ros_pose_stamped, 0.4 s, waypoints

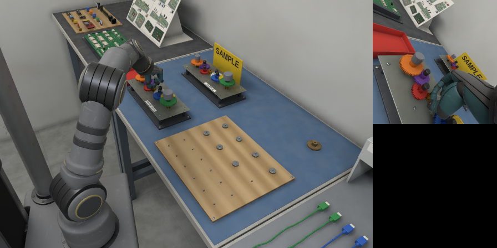R 320 442 50, 1 1 -100, 81 59 1, 0, tips 14 33 89, 16 42 90, 5 37 57. Base. Camera 179 -505 669, 20 74 -64, 97 -25 1
pose: {position: {x: 0.3198, y: 0.4421, z: 0.0499}, orientation: {x: 0.453, y: 0.892, z: 0.005, w: 0.001}}
gripper: {position: 0.0000}
thumb: {thumb_x: 0.0144, thumb_y: 0.0332, thumb_z: 0.0894}
index: {index_x: 0.0162, index_y: 0.0419, index_z: 0.0905}
middle: {middle_x: 0.0050, middle_y: 0.0372, middle_z: 0.0574}
base: {forward: 0.0000, left: 0.0000, turn_left: 0.000}

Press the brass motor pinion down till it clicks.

pose: {position: {x: 0.3195, y: 0.4405, z: 0.0299}, orientation: {x: 0.453, y: 0.892, z: -0.001, w: 0.001}}
thumb: {thumb_x: 0.0145, thumb_y: 0.0351, thumb_z: 0.0894}
index: {index_x: 0.0164, index_y: 0.0403, index_z: 0.0902}
middle: {middle_x: 0.0049, middle_y: 0.0372, middle_z: 0.0573}
base: {forward: 0.0000, left: -0.0002, turn_left: 0.000}
